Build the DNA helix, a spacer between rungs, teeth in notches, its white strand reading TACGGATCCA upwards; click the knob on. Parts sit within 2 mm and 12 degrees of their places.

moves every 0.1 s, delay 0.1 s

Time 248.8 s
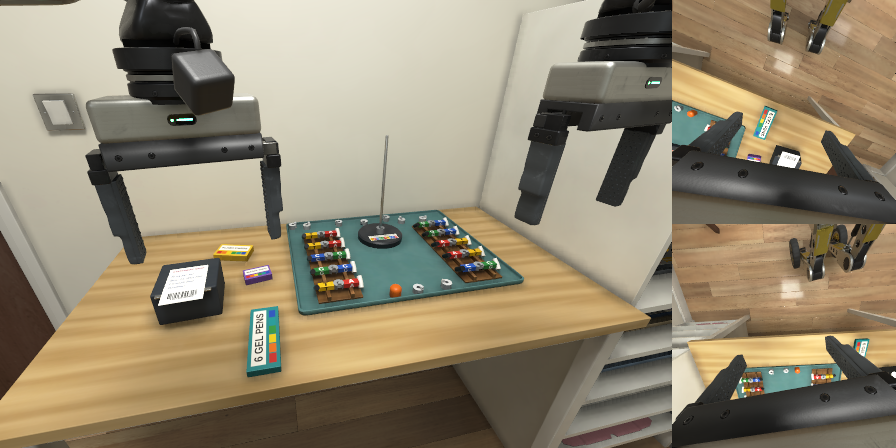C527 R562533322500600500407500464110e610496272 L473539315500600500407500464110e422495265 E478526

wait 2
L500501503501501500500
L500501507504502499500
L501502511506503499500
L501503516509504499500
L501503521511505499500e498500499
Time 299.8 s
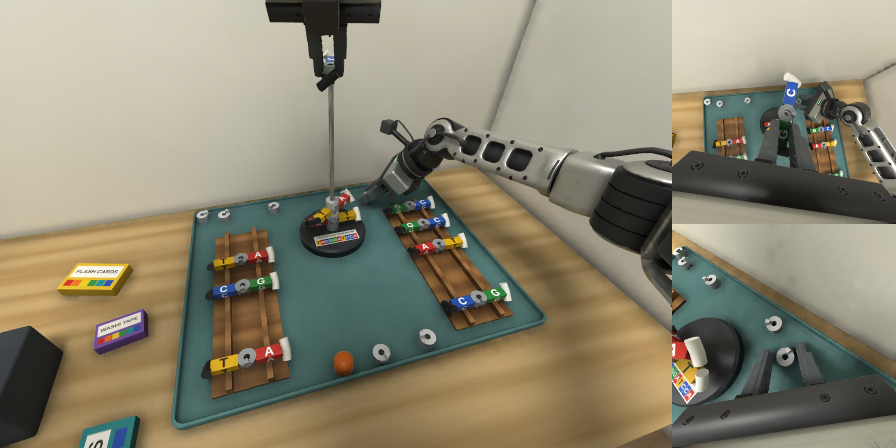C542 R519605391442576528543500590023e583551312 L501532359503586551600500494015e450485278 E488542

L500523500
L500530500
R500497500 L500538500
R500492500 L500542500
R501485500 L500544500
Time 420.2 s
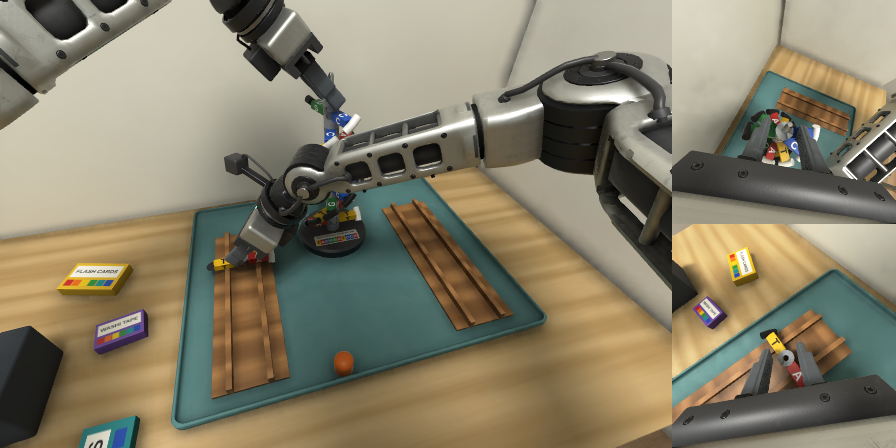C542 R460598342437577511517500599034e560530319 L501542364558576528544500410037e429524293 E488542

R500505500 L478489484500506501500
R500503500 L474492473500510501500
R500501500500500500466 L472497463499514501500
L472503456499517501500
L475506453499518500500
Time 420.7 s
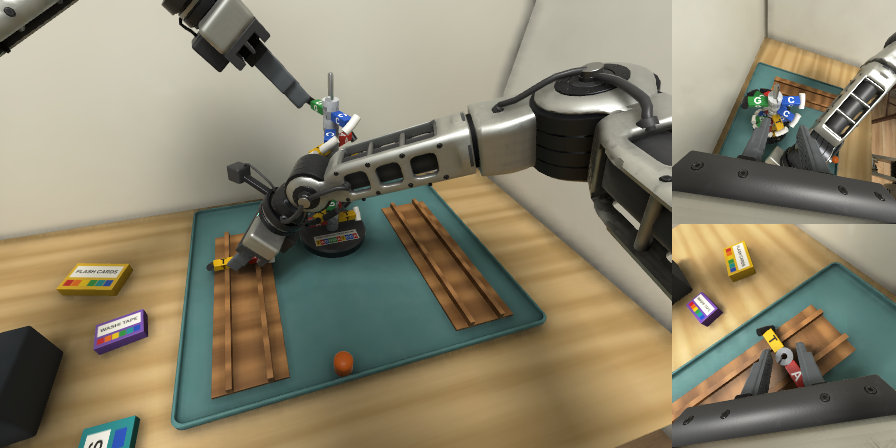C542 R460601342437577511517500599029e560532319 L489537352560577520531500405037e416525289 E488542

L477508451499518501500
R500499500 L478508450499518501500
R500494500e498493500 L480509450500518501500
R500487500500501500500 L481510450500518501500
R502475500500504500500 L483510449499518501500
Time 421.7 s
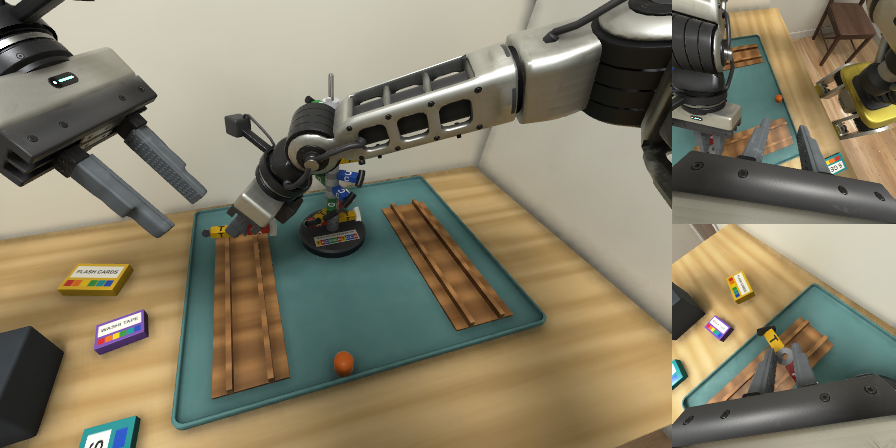C542 R466578343440576523535500594023e567511315 L469546301559579482470501405037e389538268 E488542

R520453505499515500500e515467484 L498502493
R521454506500515499500 L500500498500501500500
R522454508500515499500
R522454509500514500500
R523455512500513500500
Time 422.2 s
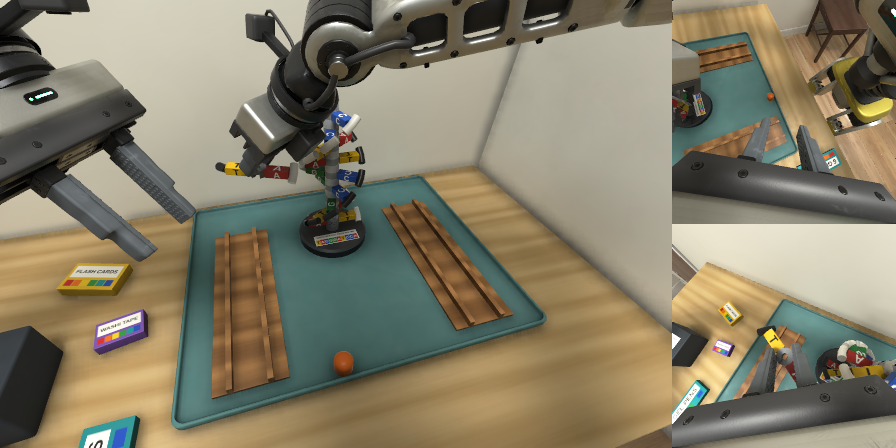C542 R476555345448577537558500582023e573498308 L468547298558579480468500405037e388538267 E488542

R524456514500512500500
R525458518500507500500
R525461522
R523469528e508500497
R520477533
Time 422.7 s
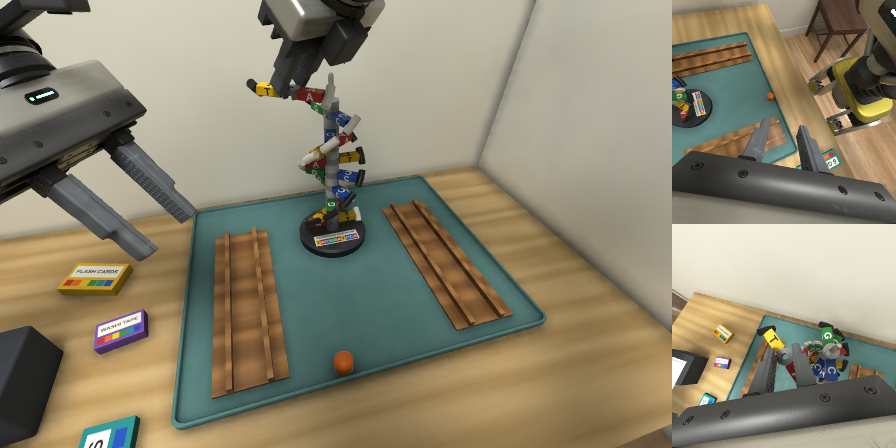C542 R489531354454577545570500571023e581493302 L468547298558579480468500405037e388538267 E488542

R516488533
R511498531500501500500
R506502523
R503503514
hold
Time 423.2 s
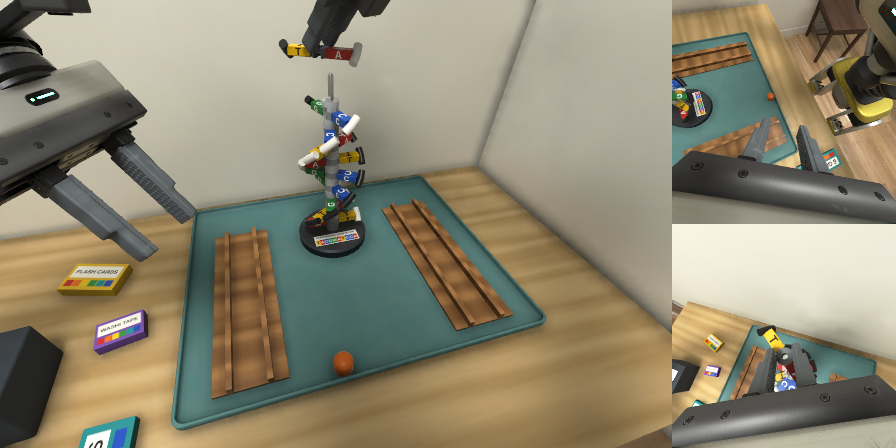C542 R497526370454577545570500571023e580496304 L468547298558579480468500405037e388538267 E488542

R500501502
hold
R500500500
R501500498 L500501500
R504501491 L503505500500502500500
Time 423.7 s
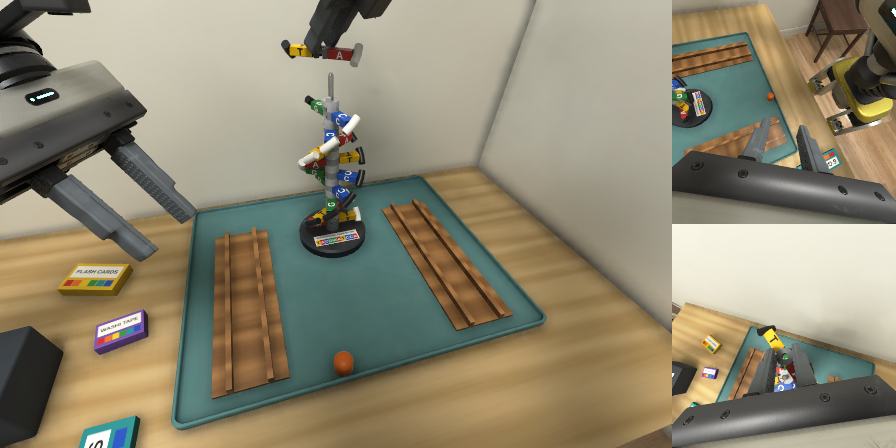C542 R497526371455577545571500571023e580497304 L468547298558579480468500405037e388538267 E488542

R508502485 L508510499500504500500
R508503485 L516518499500508500500
R506504489 L523526499500513500500
R502505495 L528533500500516500500
R500506499 L531537499500517500500e525515522
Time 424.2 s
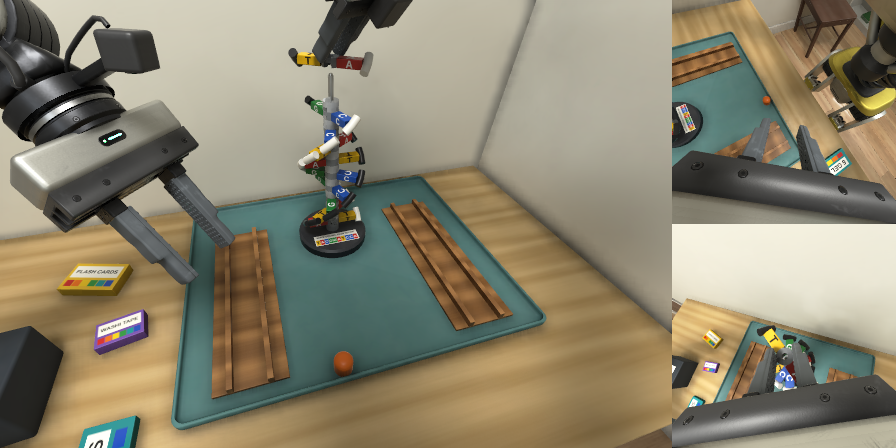C542 R500528365455577545571500571023e586497302 L478558298554579470451500413037e395544274 E488542

R500506500 L532538499500518500500
R500507500 L532538499500518500500
R500510500 L531539499500518500500
R500513500 L530540499501517500500
R500514500 L529540499501517500500
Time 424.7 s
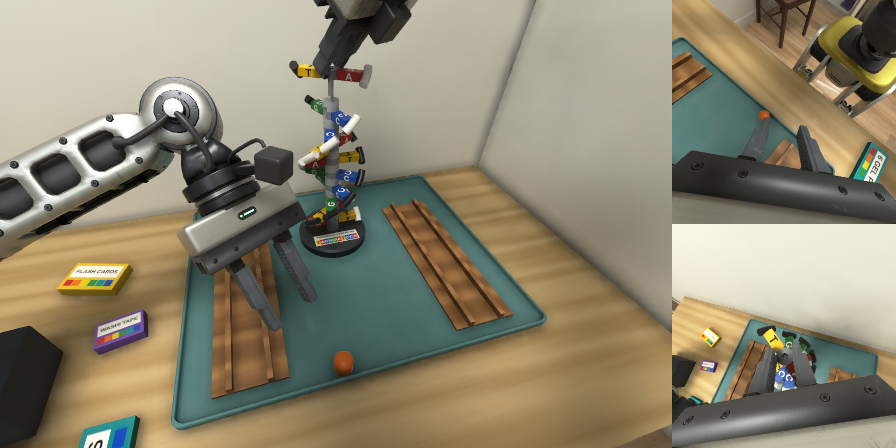C542 R500533365455577545571500571023e586498302 L495579297541579454425500434037e413553285 E488542

R500514500 L527539499500517500500
R500511500 L521535500500514500500
R500508500 L515530500500511500500
R500505500e500498499 L508521500501507500500
R500503500 L504513500501503500500
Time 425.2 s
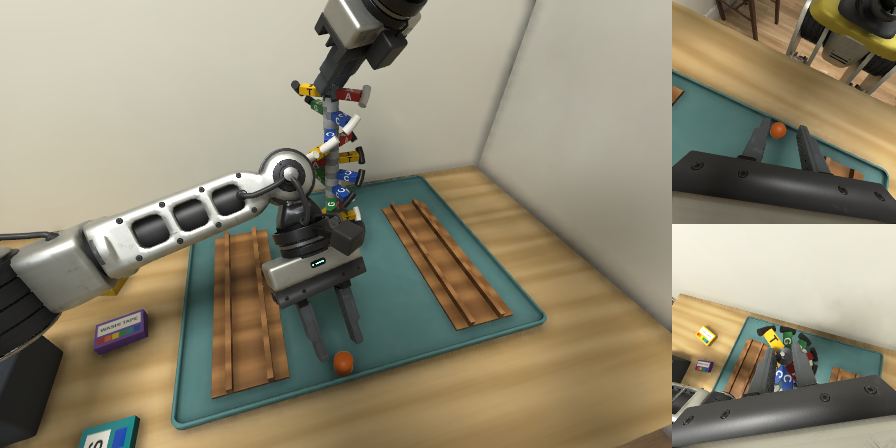C542 R500538365454577545571500571023e587500303 L505596297528578445411499454037e427559289 E488542

R500501500 L501506500
R500501500
L500500500
hold
R500500500500500500511 L500501500
L500507500
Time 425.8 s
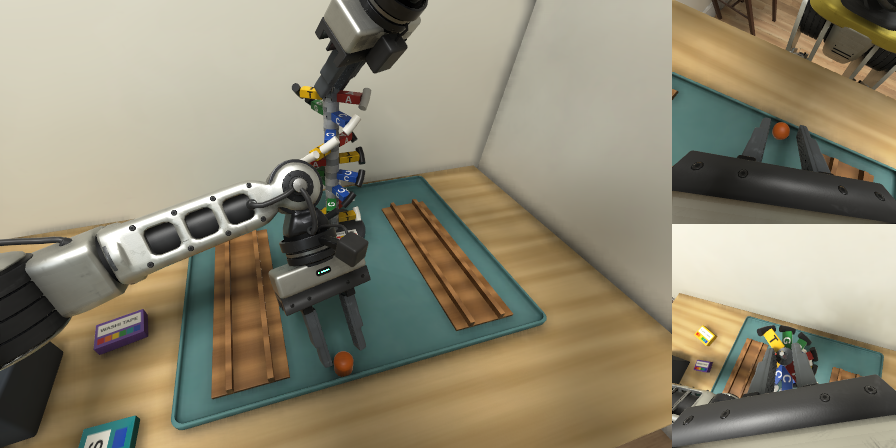C542 R500539365455577545571500571024e587499303 L505598297528579445411500455037e429560289 E488542

L501514500
R502496498 L501515500
R506491495 L500512500
R511485490 L500508500
R516481487500500500511 L500505500
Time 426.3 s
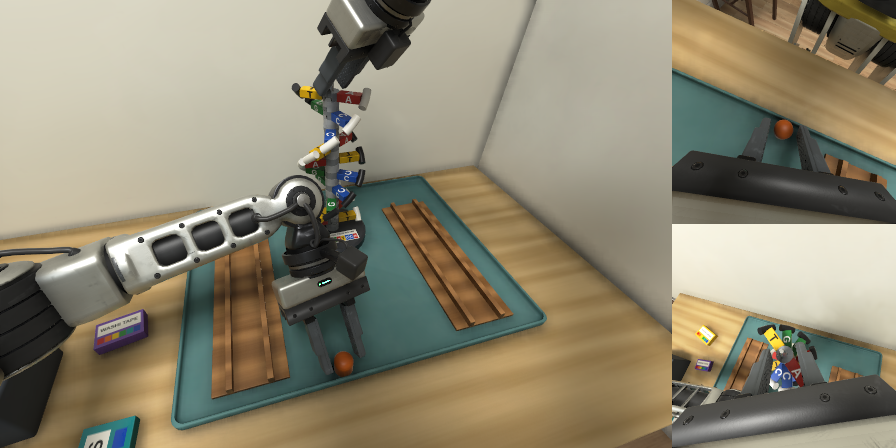C542 R501537364455577545571500571034e588499302 L505604297528579445411500454037e429563288 E488542

R526482487
R536485490 L500501500500500500463
R542489496
R544493500
R539496503
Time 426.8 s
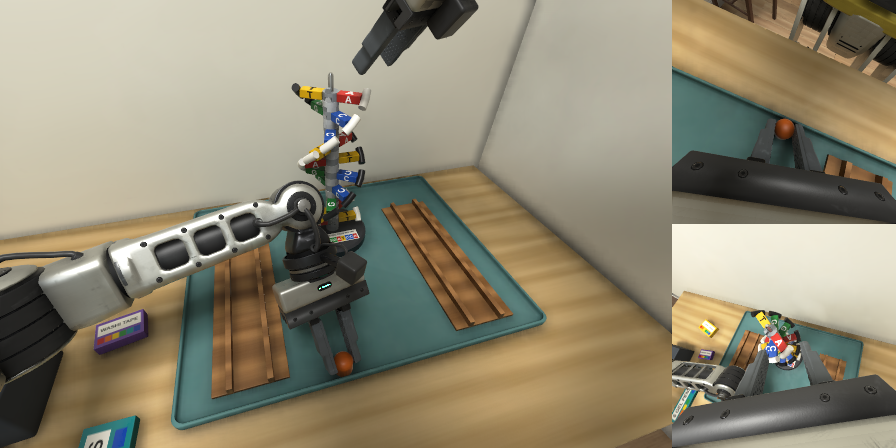C542 R519528359454577545571500571045e604502292 L505606297528579445411500454025e429563288 E488542

R532497503e516508488 L500499501
R522498502 L500494501
R513498501 L500487500500499500500
R506498501 L500477502500495500500
L500469506500489500500
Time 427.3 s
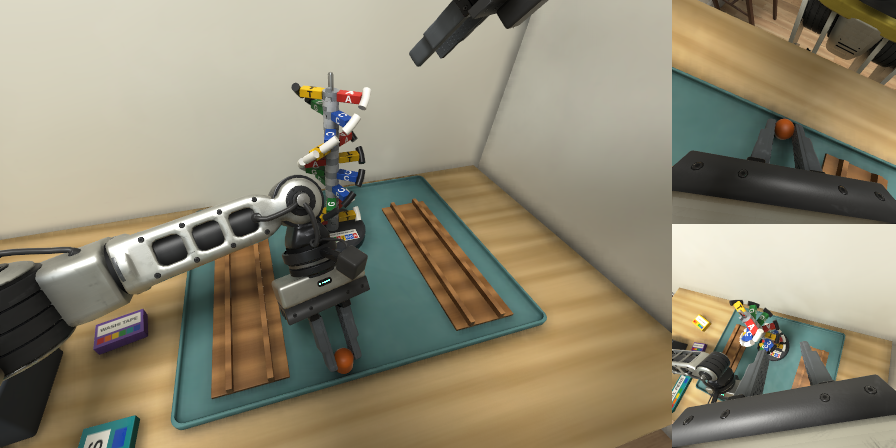C542 R532527359454577545571500571045e609505288 L505603297528579446411500454025e429562288 E488542

R500500500 L499466511500484500500
L498466515499482499500
L498466517499481499500
L498467518500481500500
L498468520500481500500
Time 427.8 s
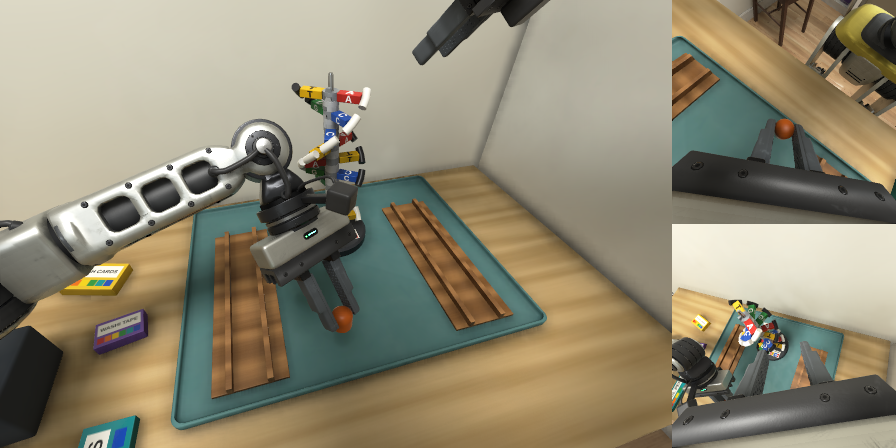C542 R533526359454577545571500571045e609505288 L505585303543578455428500431025e422555289 E488542

L497468521500481500500
L496468522500481500500
L496469522500481500500
L496470523500481500500
L496470523500481500500
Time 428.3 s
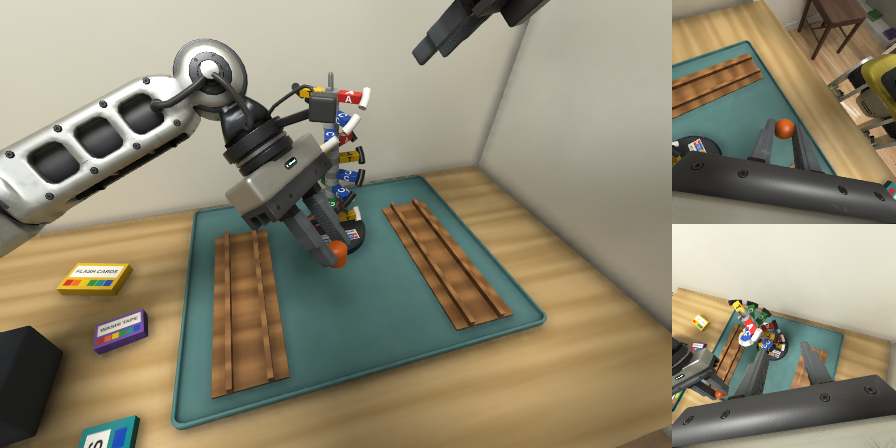C542 R533526359454577545571500571045e609505288 L503568315556579473457500410025e417547289 E488542

L496470523500481500500
L496470524500481500500
L496470525500481500500
L496471526501480500500
L495471526501480500500
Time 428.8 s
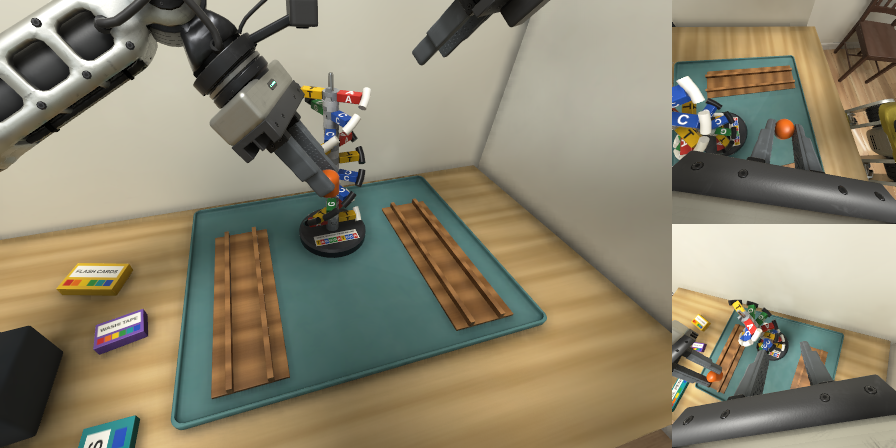C542 R533526359455577545571500571045e609505288 L501551328561579494492499400025e415536289 E488542

L495472527500481500500
L496473527500481500500
L496474528500481500500
L495474529500481500500
L496476530501482500500
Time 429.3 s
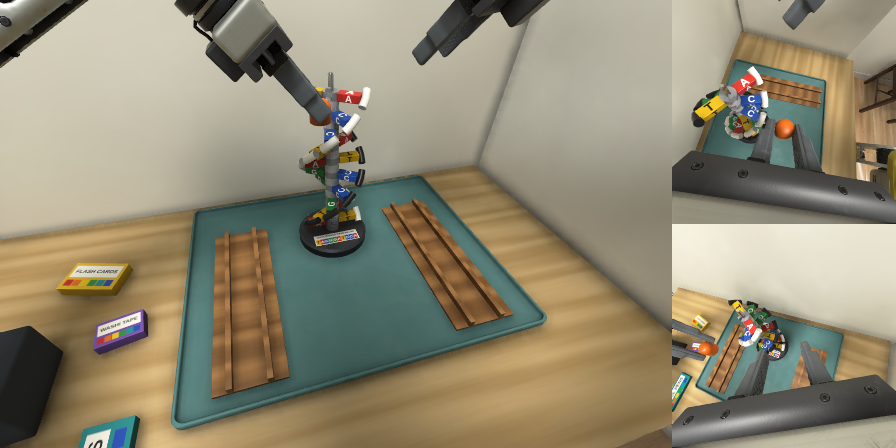C542 R533526359455577545571500571045e609505288 L498536342559579517528499404025e418525290 E488542

L498481529501484500500
L499486526500487500500
L500493520500492500500
L501498514500496500500
hold
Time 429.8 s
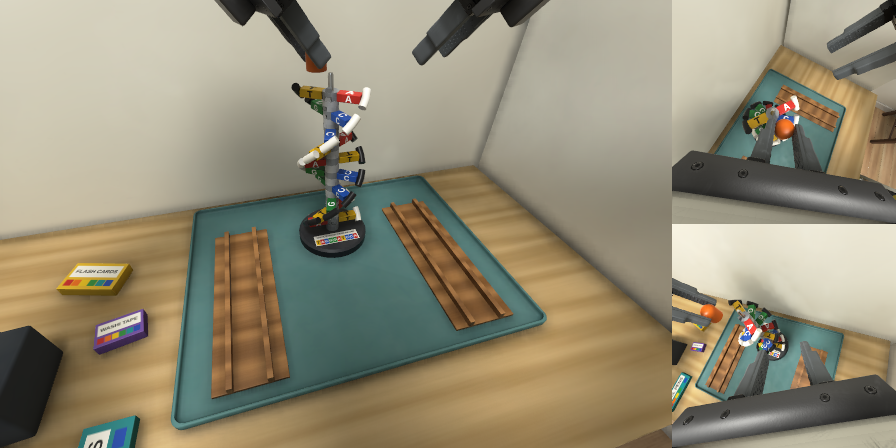C542 R533526359455577545571500571045e609505288 L497527357553579531552499415025e426517291 E488542

L500500502501500500500
L500500500
hold
L501500501
L506500508
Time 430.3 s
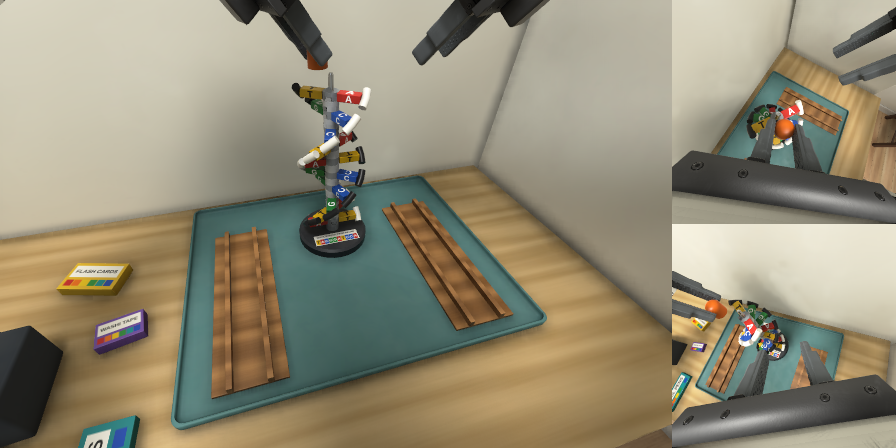C542 R533526359455577545571500571045e609505288 L498527359552579533553500415025e427516291 E488542

L510501514
L510503513
L507504510
L503505505
L501506501
